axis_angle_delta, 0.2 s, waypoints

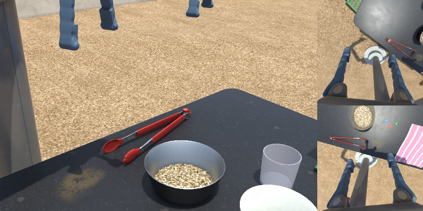R 433 -266 1036, 0 3 -100, -15 -99 -3, 109. L 565 139 1012, 0 0 -100, -14 -99 0, 124. Camera 694 -803 1191, -22 86 -45, 97 26 2

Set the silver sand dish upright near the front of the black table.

right position: 6.4 -4.5 -6.0; rotation: 0.81 -0.23 -0.54 5.2; gripper: 7.6
left position: 0.0 0.0 0.0
